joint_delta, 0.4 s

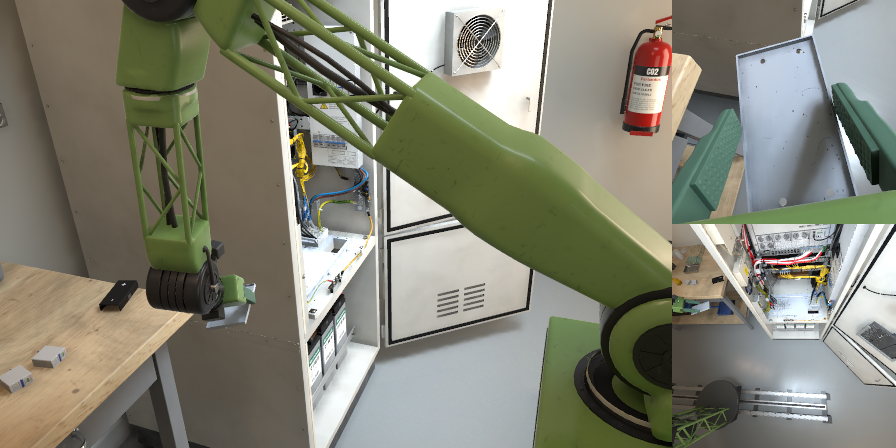R joints 0 53 123 79 -49 164, 762 -176 976, 19 -74 -64, -92 -36 14, 75. Torso joints 824. Base. Camera 188 634 1603, 35 -83 -44, -93 -37 -5

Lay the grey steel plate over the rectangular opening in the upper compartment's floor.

R502498518486497511486 B500500500
